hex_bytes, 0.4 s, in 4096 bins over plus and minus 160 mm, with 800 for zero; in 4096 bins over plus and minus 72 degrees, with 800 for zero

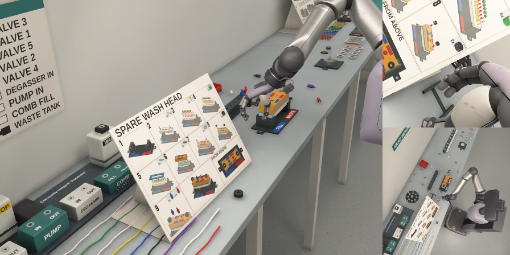R 163 574 1180, 0 100 0, -97 0 23, 39, tips 12 14 104, 20 65 105, 5 65 105, -9 33 55. Base. Camera 711, -2 45 89, 100 5 0

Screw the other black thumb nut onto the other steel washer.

C428BC8AE8057FA63C83C800800800800800800800800800800800800800800800
